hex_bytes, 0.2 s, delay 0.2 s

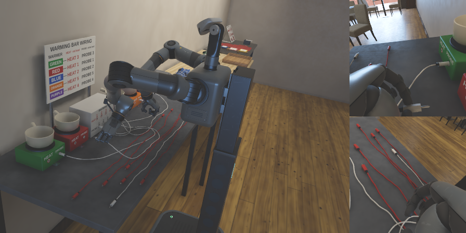R -62 720 1589, -31 92 25, 95 28 17, 9, tips 17 28 107, 25 64 109, 6 44 75, -13 41 66. L -273 754 1274, -44 89 10, 4 -9 100, 0, tips 16 -33 108, 24 -53 110, 6 -45 64, -14 -43 57. Base. Camera 827, 5 41 91, 99 -13 0

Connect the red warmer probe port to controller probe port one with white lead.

92D9D88347048BC945E828008008008008008008008008008008008007D388C86C800800800FFF800800800800800800800800800800800800800800800
